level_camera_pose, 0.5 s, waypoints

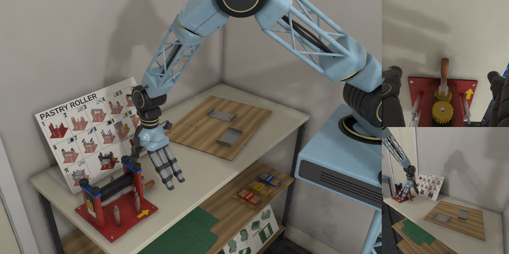R -143 778 989, -4 100 -6, 75 -1 -66, 152, tips 0 -92 176, 30 116 165, 0 90 178, -30 125 157. Camera 1707, 0 52 85, 100 1 0
R464695497496600494575499434152t500500500i500500500m500500500r500500500

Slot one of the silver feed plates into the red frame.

R476695510504600501558499418135t500512500i500509492m500488500r500499500
